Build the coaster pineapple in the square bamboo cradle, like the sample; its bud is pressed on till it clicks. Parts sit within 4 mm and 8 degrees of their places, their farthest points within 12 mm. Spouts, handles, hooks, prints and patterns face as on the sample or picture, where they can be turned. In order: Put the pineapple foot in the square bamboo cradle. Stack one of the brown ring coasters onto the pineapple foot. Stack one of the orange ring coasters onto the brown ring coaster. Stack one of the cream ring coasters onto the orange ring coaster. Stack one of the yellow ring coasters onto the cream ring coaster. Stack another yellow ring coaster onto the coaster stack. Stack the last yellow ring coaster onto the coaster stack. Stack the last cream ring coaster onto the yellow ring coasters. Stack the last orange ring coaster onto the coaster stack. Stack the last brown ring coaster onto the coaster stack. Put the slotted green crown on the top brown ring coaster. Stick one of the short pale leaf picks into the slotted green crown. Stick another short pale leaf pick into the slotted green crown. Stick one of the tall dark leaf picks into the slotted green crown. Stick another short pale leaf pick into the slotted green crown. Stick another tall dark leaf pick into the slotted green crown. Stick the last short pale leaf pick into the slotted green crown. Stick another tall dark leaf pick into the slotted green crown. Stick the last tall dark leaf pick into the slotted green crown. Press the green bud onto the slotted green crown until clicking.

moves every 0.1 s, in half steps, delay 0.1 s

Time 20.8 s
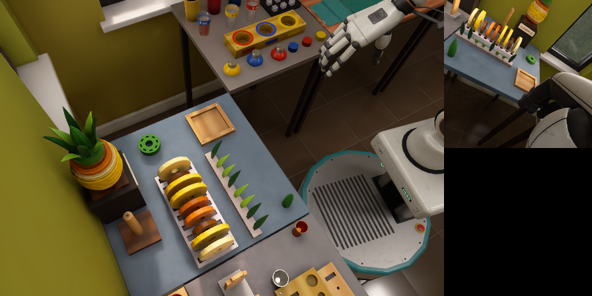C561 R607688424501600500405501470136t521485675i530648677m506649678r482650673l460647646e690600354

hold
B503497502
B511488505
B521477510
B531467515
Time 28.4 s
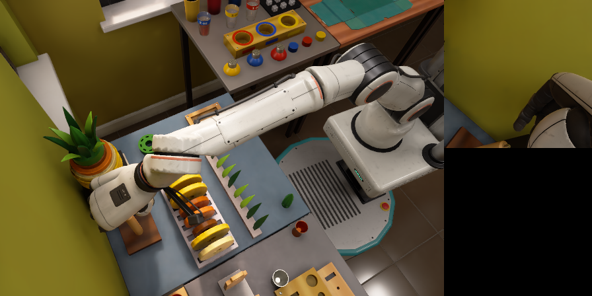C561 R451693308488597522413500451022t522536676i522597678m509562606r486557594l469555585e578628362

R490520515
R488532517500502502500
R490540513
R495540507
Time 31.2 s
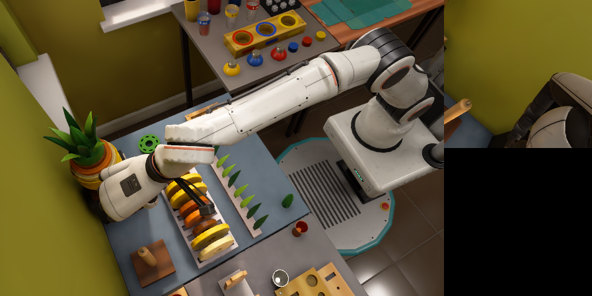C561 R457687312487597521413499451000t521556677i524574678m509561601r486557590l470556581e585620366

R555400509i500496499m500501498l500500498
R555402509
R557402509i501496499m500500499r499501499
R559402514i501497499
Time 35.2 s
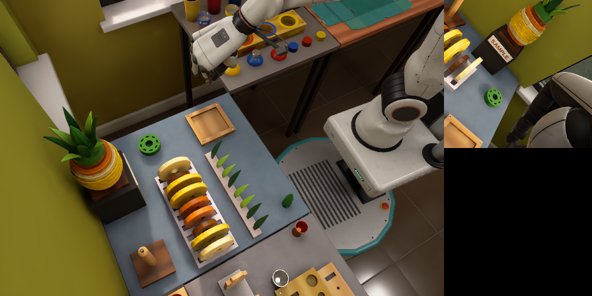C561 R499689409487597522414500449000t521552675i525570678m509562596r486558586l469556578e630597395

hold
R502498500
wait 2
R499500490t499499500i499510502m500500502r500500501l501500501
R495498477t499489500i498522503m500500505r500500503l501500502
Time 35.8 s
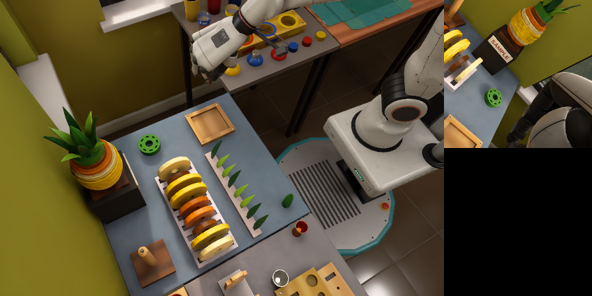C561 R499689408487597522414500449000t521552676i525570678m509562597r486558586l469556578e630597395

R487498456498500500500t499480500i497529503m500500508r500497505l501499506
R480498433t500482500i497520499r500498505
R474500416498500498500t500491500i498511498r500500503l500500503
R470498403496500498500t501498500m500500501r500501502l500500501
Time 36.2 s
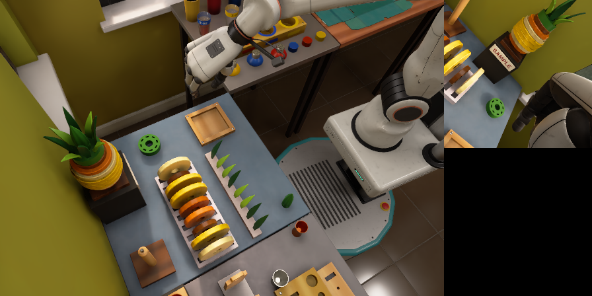C561 R495689397488597521414500450025t520533676i522598680m509562605r486556592l470555584e628597395

R471498399t501501500r500501502
R471498399496500499500
R471498399
R471500399496500499500t500501501
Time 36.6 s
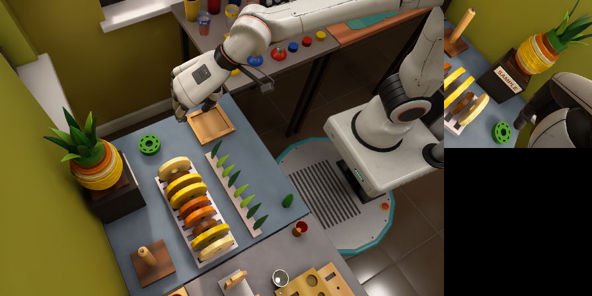C561 R488689376490598519413501450026t521534676i522601679m509562605r486557594l470555584e621598392

R471500399494500499500
R471498399t500501500
R470498401496500499500t500501500
R472498402496500499500
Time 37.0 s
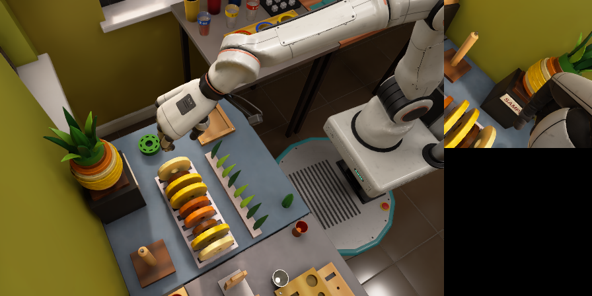C561 R481689354491598518413501450025t521535676i522601679m509562605r486557594l470555584e612601388

R470498401494500499500
R472498404
R470498401496500501500
R472498404496500501500
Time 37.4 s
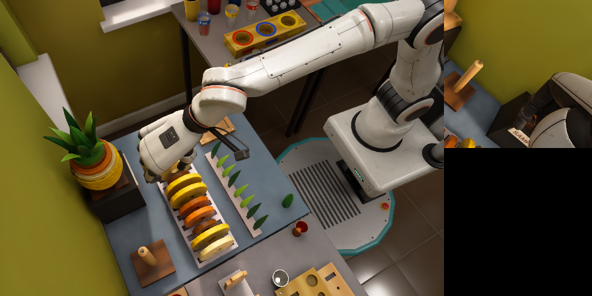C561 R474689332493599515413501451025t521535677i522601679m509562605r486557594l470555584e602605380

R470498403494500499500
R470500405
R470502403496500499500
R472502404494500499500
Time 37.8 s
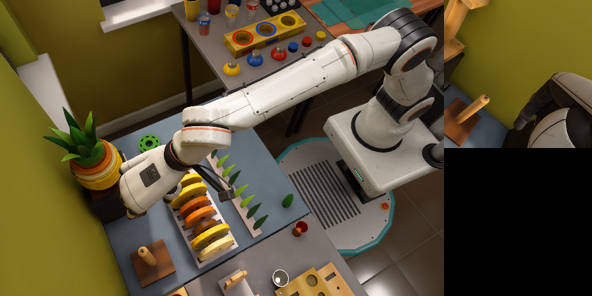C561 R466689308494599513413501451025t521535677i522601679m509562605r486557594l470555584e588617367

R473506410
R476512422496500501500
R483514445496500501500
R490514470
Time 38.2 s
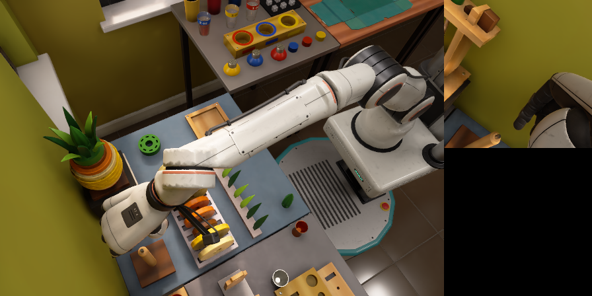C561 R461691291495599511413501451025t521535677i522601679m509562605r486557594l470555584e581627359

R495508491
hold
hold
R501498504498500500500
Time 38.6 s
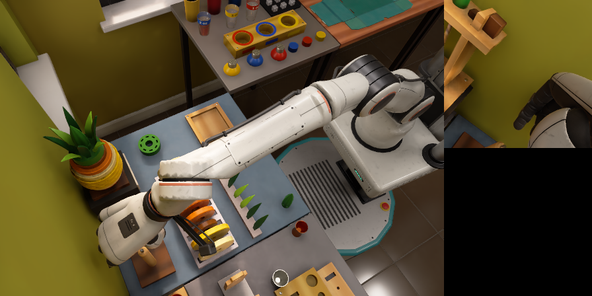C561 R460693288495599510413500451025t521535677i522601679m509562605r486557594l470555584e579631356

hold
R501502504
R501512504
R501522504
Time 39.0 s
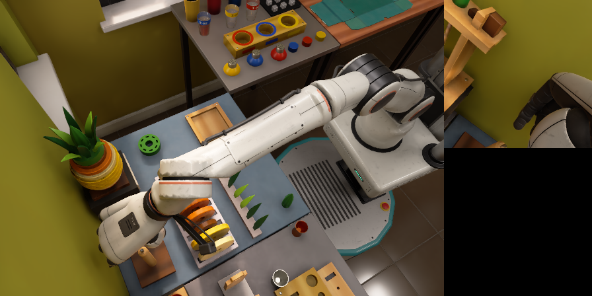C561 R460694289495599510413500451025t521535677i522601679m509562605r486557594l470555584e579630357

R499532504
R501538504
R501540504
R502536502t500504500i499497500
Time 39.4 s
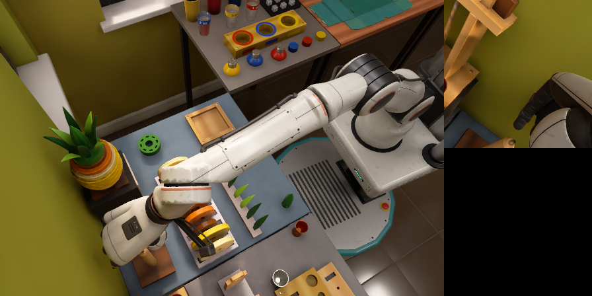C561 R460703289495599510413500451025t521535677i522601679m509562605r486557594l470555584e578630357

R502530502i499496500
R502520502498500500500t500504500i500496500
Rt500504500i500495500
Rt500504500i500495500
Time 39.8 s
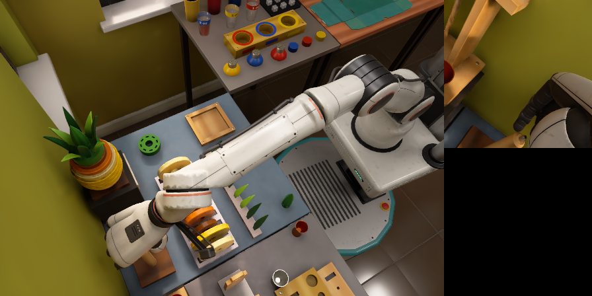C561 R460708289495599509413500451018t521540677i521596679m509562605r486557594l470555584e578631357

Rt500504500i500495500
Rt500504500i501495500
Rt500504500i501495500
Rt500504500i501495500
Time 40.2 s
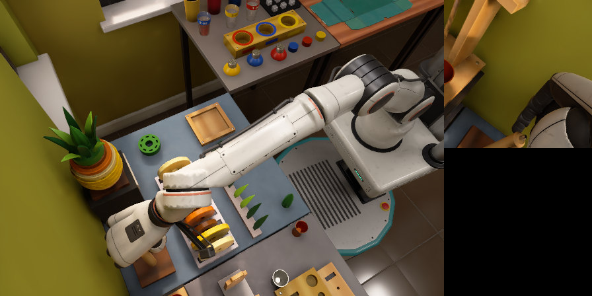C561 R460708289495599509413500451010t522545677i522590679m509562605r486557594l470555584e578631357

Rt500498500i500495500
Rt499500500i500499500
Rt501509498i501492497m500500499r500500498l500500499
Rt501519495i502483494m500499495r500500496l501501496
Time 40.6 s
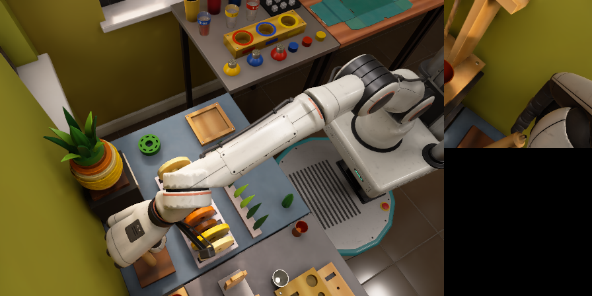C561 R460708289495599509413500451008t521545677i523587679m509562605r486557594l470555584e578631357

Rt503525491i504475490r500500496
Rt502524492m500500495r500500496l501501496
Ri504475491m500500495r499500496l501501497
Rr499500496l501501497
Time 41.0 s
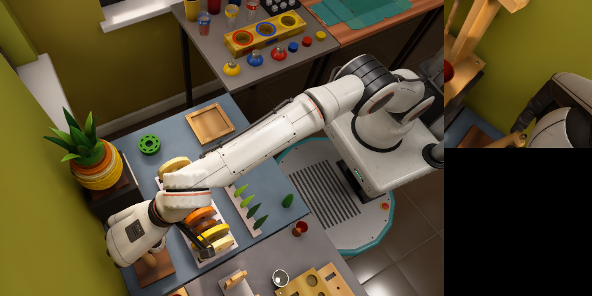C561 R460708289495599509413500451005t522548676i523585678m509562599r486557589l470557579e578631357

R501496504t502524492m500500496r500501496l500501497
Rm500500496r500501496l500501497
hold
Ri503475491m500500496r500501496l500501497
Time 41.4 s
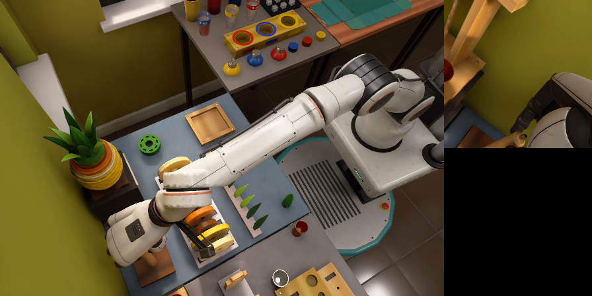C561 R460708289495599509413500451005t522547676i523585678m509562594r486558584l470558575e578631357

R502486502
R502474502m500501497r499502498l500501498
R505454507
R510440515m500502499r499502499
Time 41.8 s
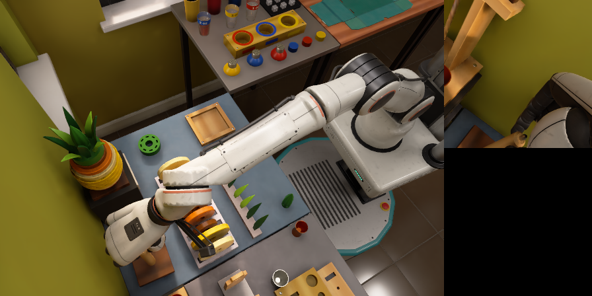C561 R460704289495599509413500451005t522547676i522585678m509563590r486560580l469559573e579630357

R517422528
R523412541
R527406554500498500500
R528412564
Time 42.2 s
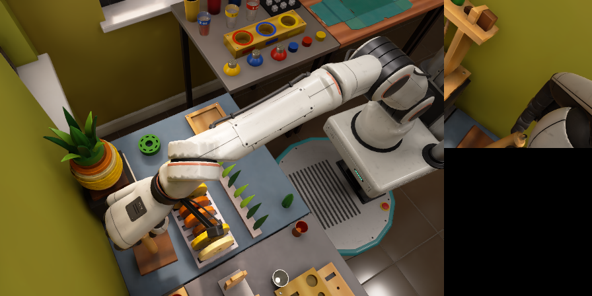C561 R465685297494599509413499451006t522547676i522585678m509564589r485561580l469560572e585620363

R531426575
R533436585
R534450595500498498500
R532462599
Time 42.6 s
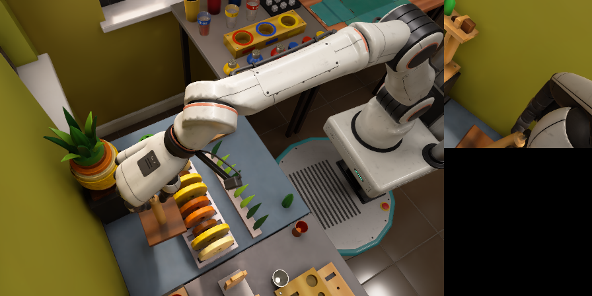C561 R471673312494599508413499450006t522547676i522585678m509564589r485561580l469560572e593612371

R531476603
R533486607502498496500
R533494607
R531496607
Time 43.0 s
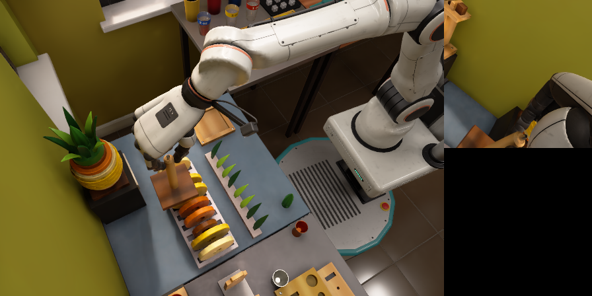C561 R478668334494599508414499449006t522547676i522585678m509564589r485561580l469560572e604604381

R531498607
R531498607
R531500607
R531500607500498498500
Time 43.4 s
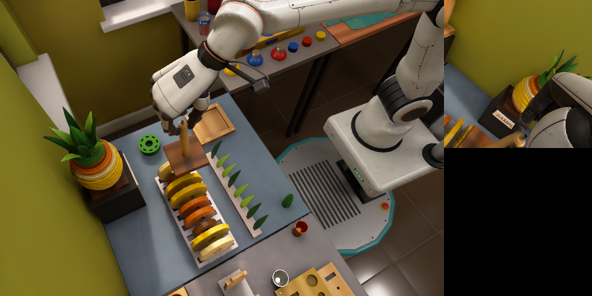C561 R484668357495600508414499449006t522547676i522585678m509564589r485561580l469560572e614600389

R530500609
R531502607
R531508607502500498500
R531516603502498498500
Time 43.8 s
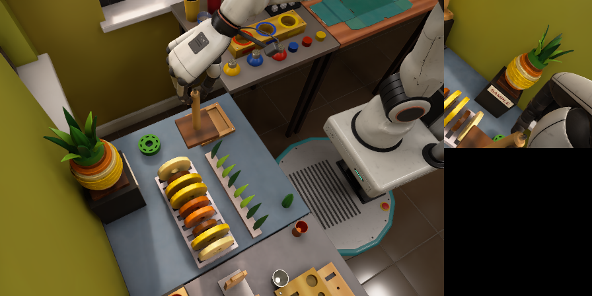C561 R491669380495600507415499448006t522547676i522585678m509564589r485561580l469560572e622598393

R530530599
R528546592
R525560576
R519566557
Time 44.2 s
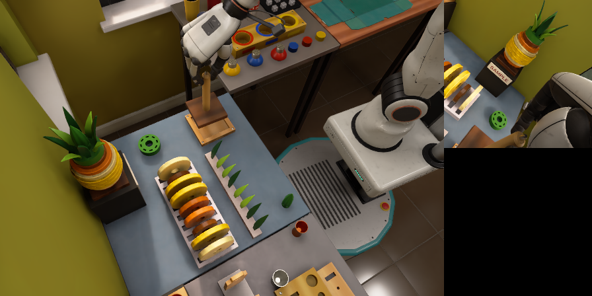C561 R497677400495600508415500447006t522547676i522585678m509564589r485561580l469560572e626598396

R512556532
R506538515
R503518504502498500500
hold
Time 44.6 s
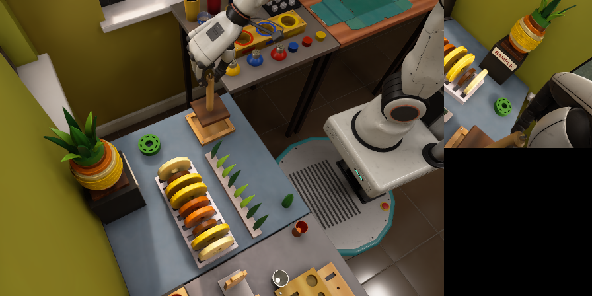C561 R499688407495600508416500446006t522547676i522585678m509564589r485561580l469560572e624598397

hold
Rt501524492
hold
hold
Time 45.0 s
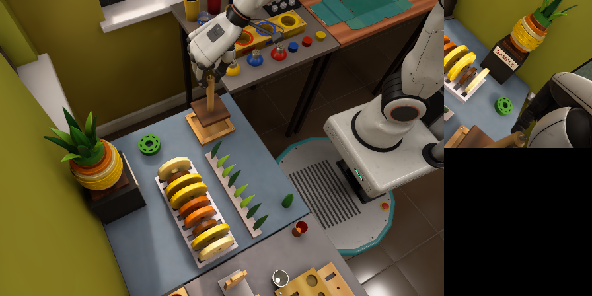C561 R499688407495600508416500446006t521547676i522585678m509564589r485561580l469560572e624598397

hold
R502498498
hold
R502500498
hold
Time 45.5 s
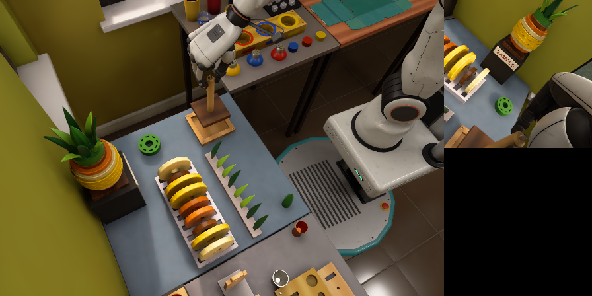C561 R499688406495600508416500446006t521547676i522585678m509564589r485561580l469560572e624598397

hold
hold
R501506496502500498500
R499520494504500499500
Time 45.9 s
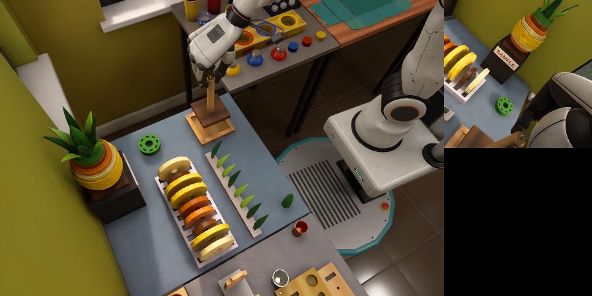C561 R499689406495600508416501446006t521547676i522585678m509564589r485561580l469560572e624598397

R498536488506498497500
R498546486510498497500
R500540488510498499500
R501528490506498499500
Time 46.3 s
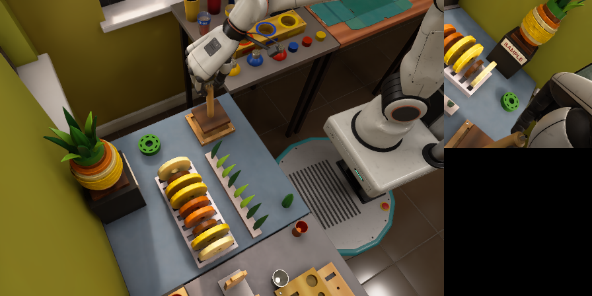C561 R499697404498599514416506446006t521547676i522585678m509564589r485561580l469560572e621598397

R502516496
R502514500
R502512500
R502510500
